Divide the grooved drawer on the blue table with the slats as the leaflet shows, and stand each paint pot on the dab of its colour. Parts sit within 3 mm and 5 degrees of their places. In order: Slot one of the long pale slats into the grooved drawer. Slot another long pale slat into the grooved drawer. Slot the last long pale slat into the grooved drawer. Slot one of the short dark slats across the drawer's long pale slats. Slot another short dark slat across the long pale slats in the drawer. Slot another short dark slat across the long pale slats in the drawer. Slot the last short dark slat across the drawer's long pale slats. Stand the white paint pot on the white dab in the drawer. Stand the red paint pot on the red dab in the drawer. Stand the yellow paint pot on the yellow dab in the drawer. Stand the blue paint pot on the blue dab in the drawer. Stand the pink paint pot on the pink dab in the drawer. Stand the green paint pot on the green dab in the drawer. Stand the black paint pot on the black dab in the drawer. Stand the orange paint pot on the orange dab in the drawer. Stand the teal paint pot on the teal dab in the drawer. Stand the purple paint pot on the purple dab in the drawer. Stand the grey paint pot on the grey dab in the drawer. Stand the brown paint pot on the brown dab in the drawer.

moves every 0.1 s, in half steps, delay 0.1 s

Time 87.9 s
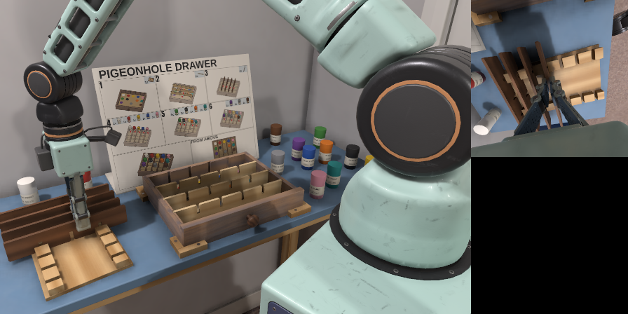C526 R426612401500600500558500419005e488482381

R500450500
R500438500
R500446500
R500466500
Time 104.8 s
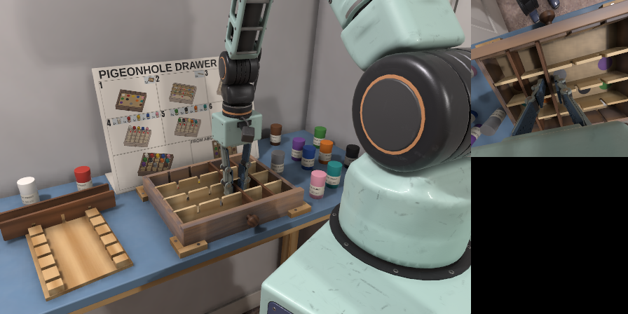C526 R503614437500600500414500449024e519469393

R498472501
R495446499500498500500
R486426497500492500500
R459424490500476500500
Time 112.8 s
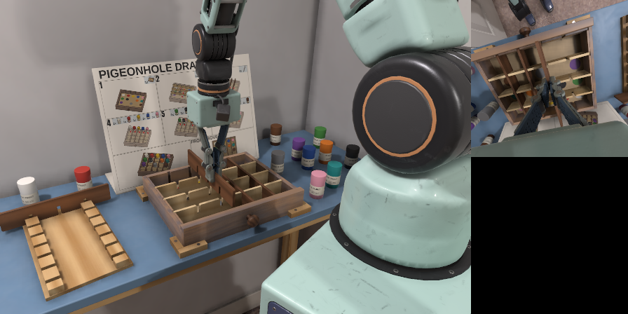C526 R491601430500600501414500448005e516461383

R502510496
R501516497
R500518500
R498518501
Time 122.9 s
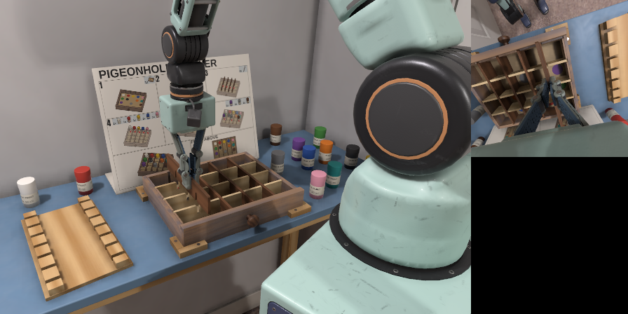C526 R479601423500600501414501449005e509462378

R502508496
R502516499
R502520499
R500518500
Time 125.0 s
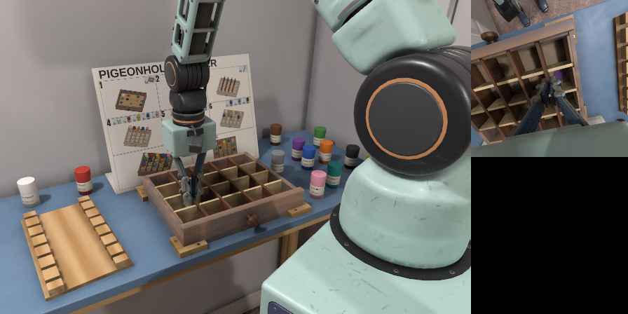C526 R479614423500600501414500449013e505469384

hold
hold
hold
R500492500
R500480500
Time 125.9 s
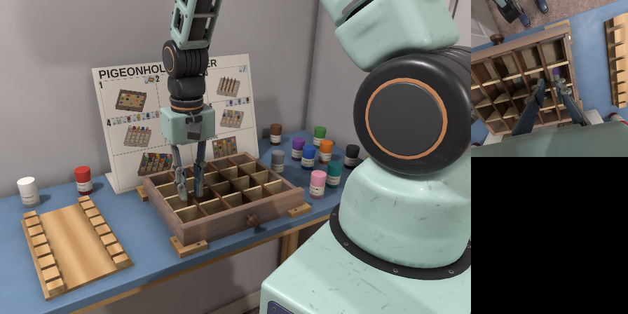C526 R478602423500600501414500449024e509461377

R409440508508500505500
R388468508508500505500
R378492510510500506500
R372500511511500507500
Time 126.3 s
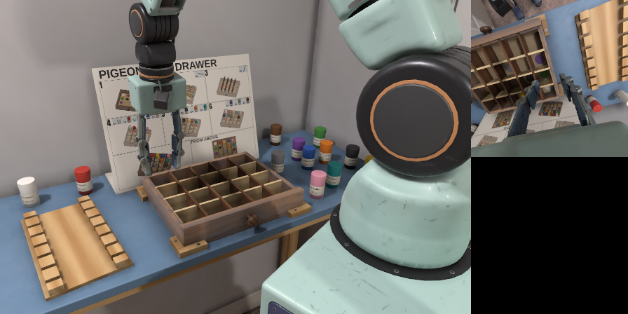C526 R457591424496600507414500449052e502462371

R373500510511500507500
R375500509512500509500
R373502510512500509500
R373502510512500509500
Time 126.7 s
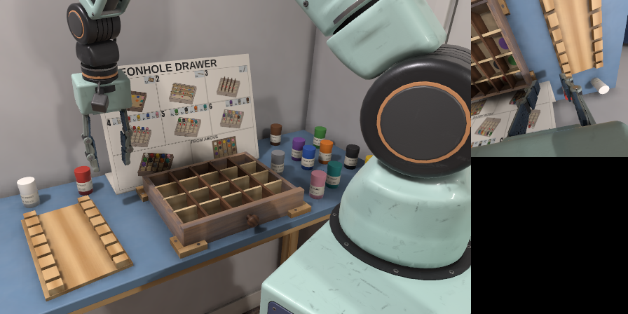C526 R429590427491598515414501449052e488473369

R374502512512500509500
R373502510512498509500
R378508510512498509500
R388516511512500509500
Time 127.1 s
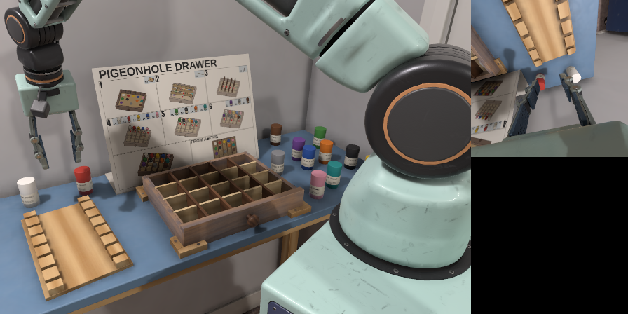C526 R401591429487596523414500449052e475489368

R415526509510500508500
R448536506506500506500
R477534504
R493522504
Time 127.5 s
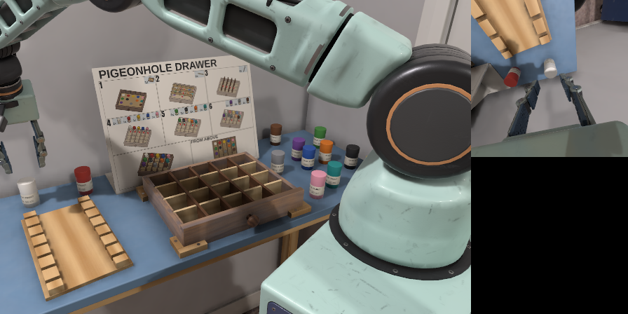C526 R386597430483594528414500449052e469503368

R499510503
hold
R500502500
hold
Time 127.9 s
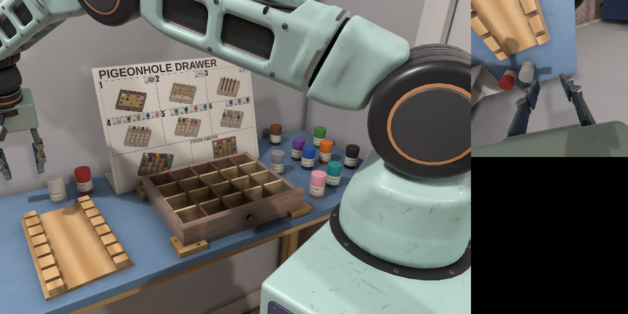C526 R385599430483594529414500449052e469504368

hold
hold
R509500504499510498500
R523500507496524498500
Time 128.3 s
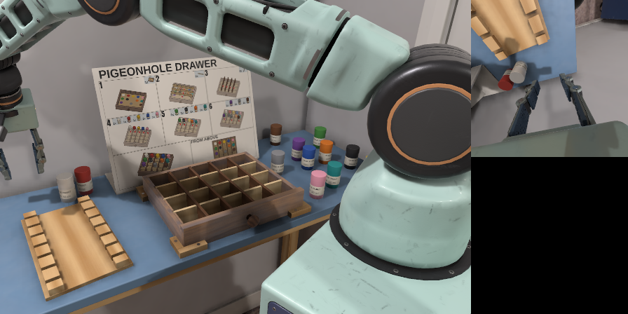C526 R385599430483594529414500450052e469504368

R538500512492542498500
R550500517489556497500
R550500517491552496500
R537500511493540497500
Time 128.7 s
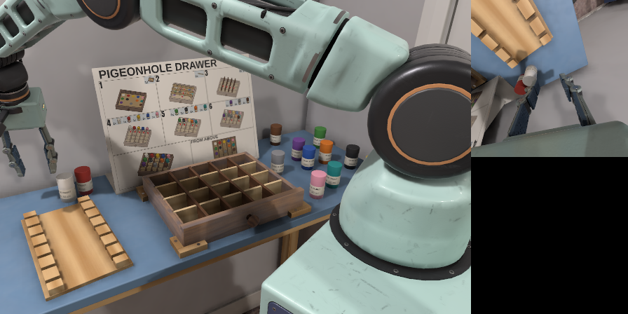C526 R394599433494596527402499481052e469505369

R523500507496526498500
R512500505496514498500
R507500503
R503500501500502500500
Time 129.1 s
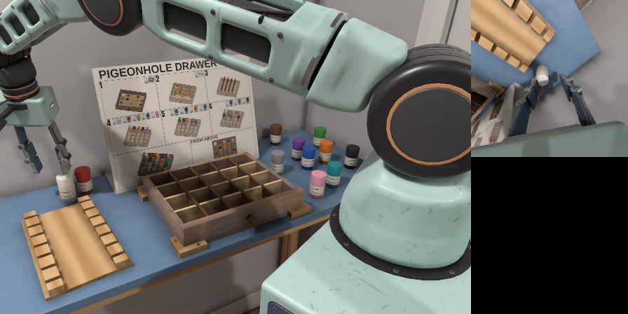C526 R399599435500597524400500498052e469507370

hold
hold
R507500503500510500500
R513502506500522500500
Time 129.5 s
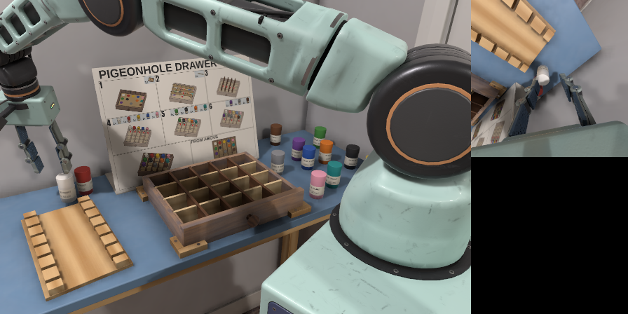C526 R399599435500597524400500500052e469506370

R517502506500528500500
R519502505500530500500
R514500503500522500500
R508500502500512500500
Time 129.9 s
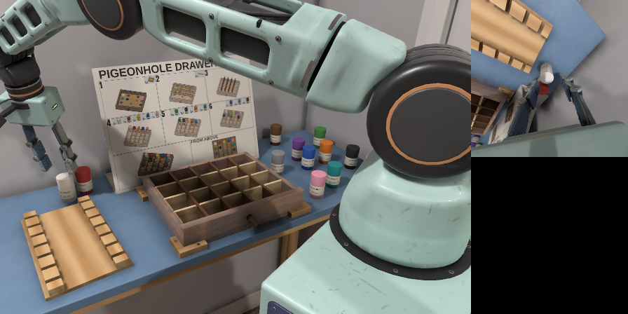C526 R403599436505597524402500520052e469508370

hold
R501500502500502500500
R500500500
hold
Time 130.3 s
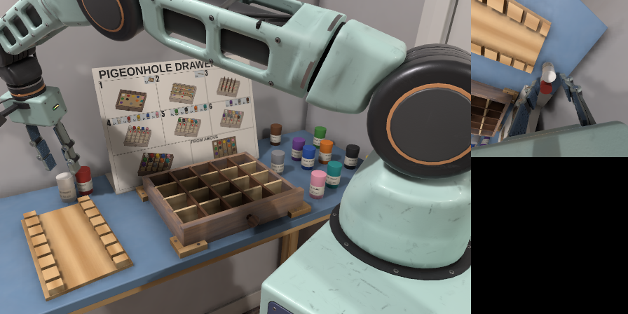C526 R404599436505597524403500524052e469508371

R500502500
R498514501
R498526501
R500532500
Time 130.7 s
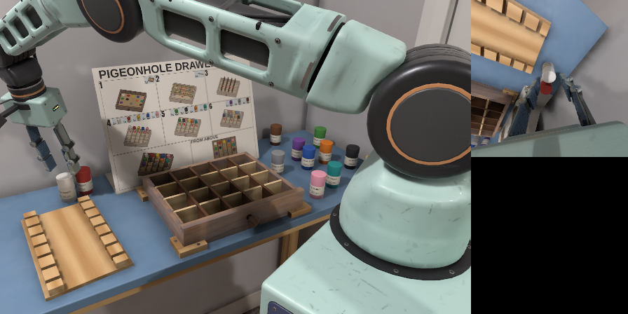C526 R403601436506597524403500524052e468510371

R500530500500500500489
R500520500
R500510500
R498502501
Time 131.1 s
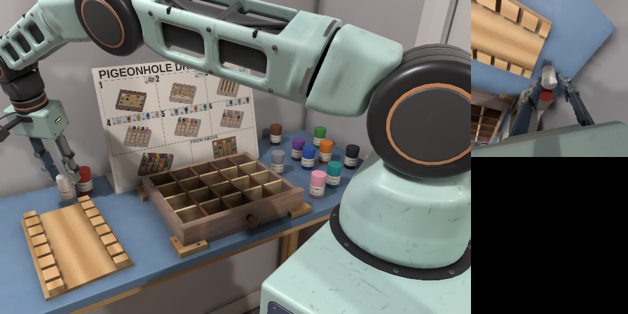C526 R403606436506597523403500524041e468513371

R500502500500500500460
hold
hold
hold
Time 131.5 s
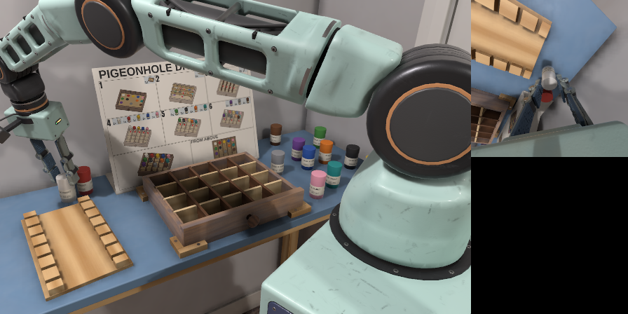C526 R403607436506597523403500524035e468513371

hold
hold
hold
hold
R500486500
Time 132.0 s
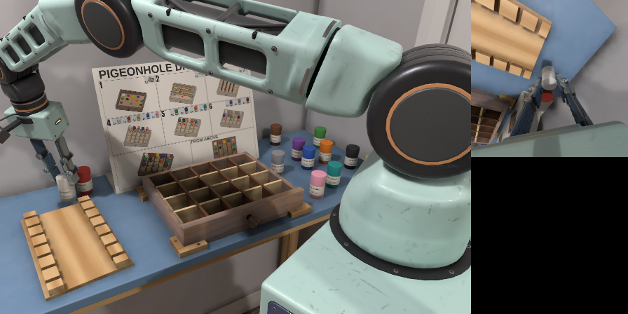C526 R403607436506597523403500524034e468513371

R500468500
R500438500
R504416500
R517408497
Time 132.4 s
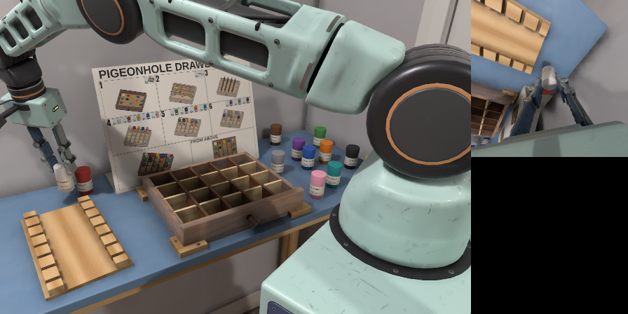C526 R404594436505597524403500524034e469505370

R539422495
R573452494
R602480495
R619494504
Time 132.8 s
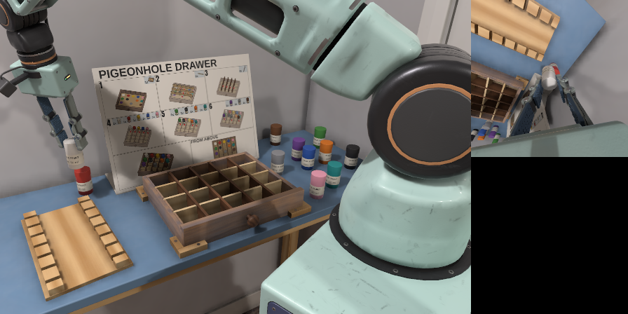C526 R419583435505597524403499524034e477484365

R625498511
R628500519
R625502523
R611510522
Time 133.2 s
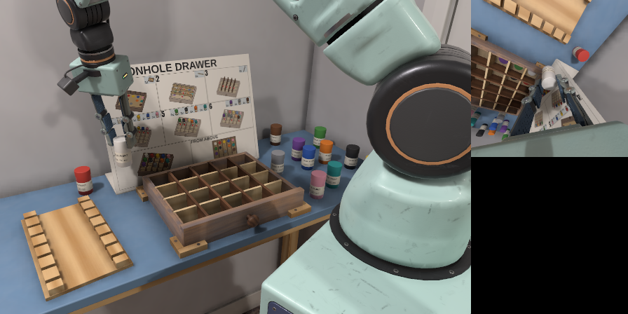C526 R446583439505597524403499524034e489469364

R588522520
R551534512
R521542504
R504532500
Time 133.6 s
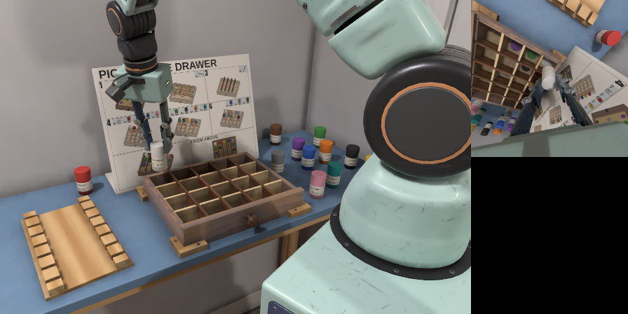C526 R459590442506597523403500524034e492468368

R500518500
hold
hold
hold
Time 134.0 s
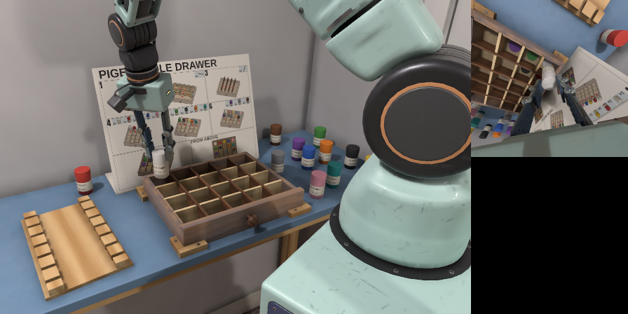C526 R459592442506597523403500524034e491469368

R500510500
R500522500
R500538500
R500546500
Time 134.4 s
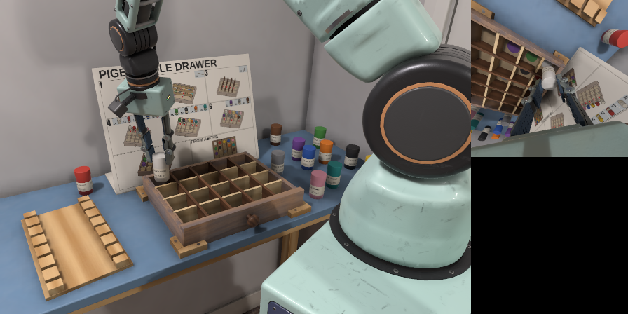C526 R459597442506597523403500524034e490471370

R500544500
R500534500
R500522500
R500510500500500500512
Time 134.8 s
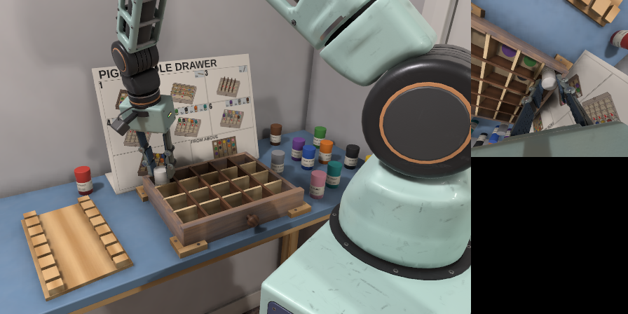C526 R459605442506597523403500524034e487476372

R500504500
hold
hold
hold
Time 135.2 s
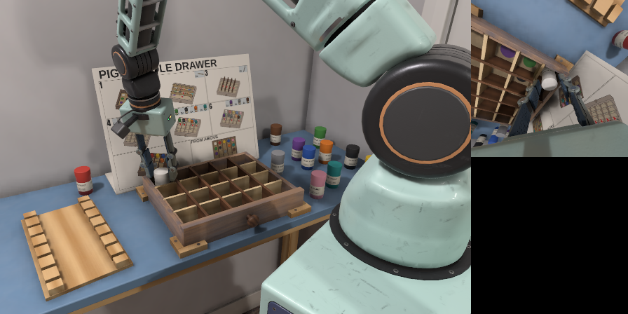C526 R459606442506597523403500524046e487476372

hold
R500486500
R499468498
R492446498
R478434494500500500506
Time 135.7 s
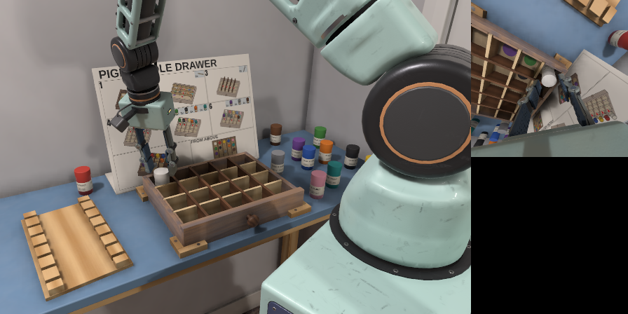C526 R458599442506597523403500524046e489472370

R443444487
R412464480
R386486477
R378498482
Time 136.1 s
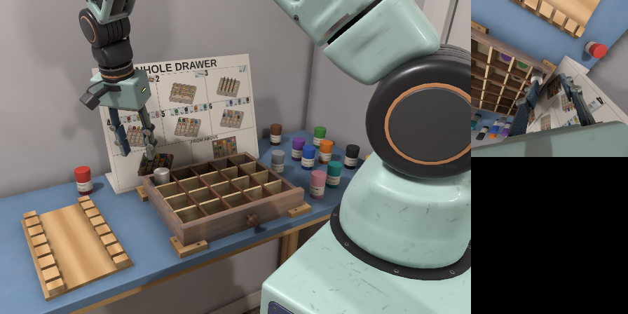C526 R441590438506597523403500524052e484475365

R377502492
R385504506
R405510528
R429516545
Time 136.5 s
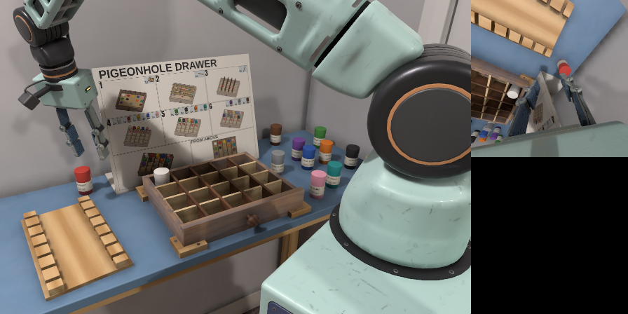C526 R416591439507597523403501524052e474493369

R460530538
R482540520
R493530509
R498516504
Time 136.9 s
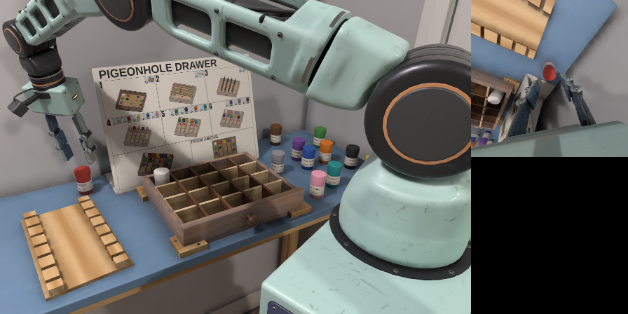C526 R411598445507597523403501524052e471506375

R499506503
hold
hold
hold
R500514500
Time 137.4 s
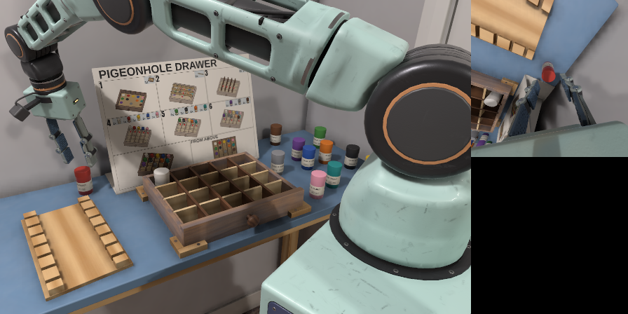C526 R410599445506597523403500524052e471506375

R500528500
R500536500
R500532500500500500489
R500522500
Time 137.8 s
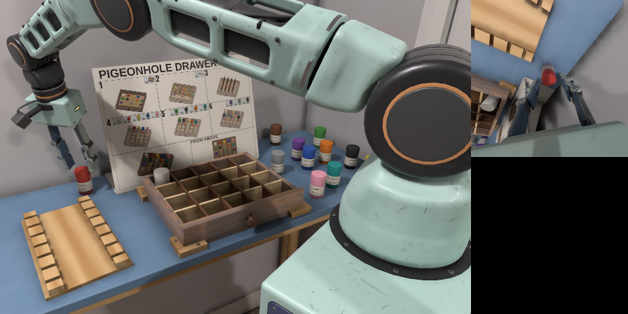C526 R410605445506597523403500524052e470510375

R500510500
hold
hold
hold
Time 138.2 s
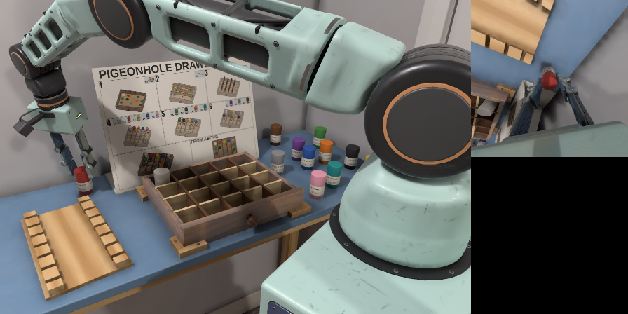C526 R411607445506597523403500524041e470511375

R500500500500500500460
hold
hold
hold
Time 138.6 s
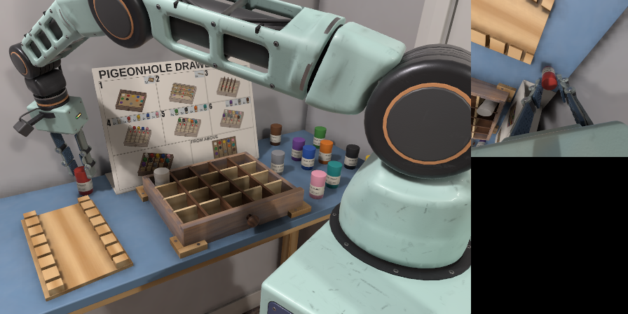C526 R411607445506597523403500524035e470510375

hold
hold
hold
hold
R500488500
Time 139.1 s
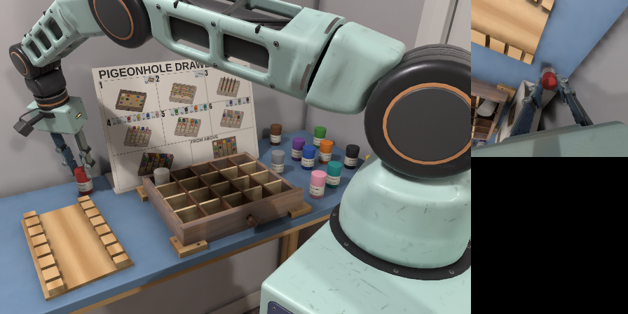C526 R411607445506597523403500524034e470510375

R498472501
R498442501
R502420499
R514412489500502500500
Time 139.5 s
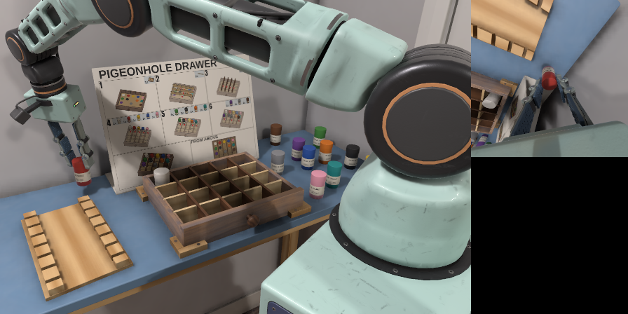C526 R410595445506597524403500524034e472504374

R532420479
R557446464499504498500
R585476454499506498500
R604494464499508498500
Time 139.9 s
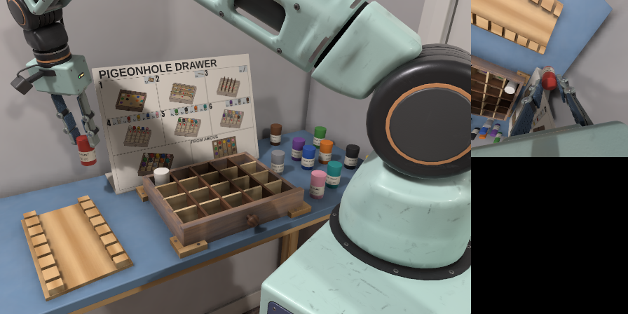C526 R422584438506597524404499527034e478483366

R618496483499508498500
R623500508499508498500
R621500528499508498500
R615500541499508498500
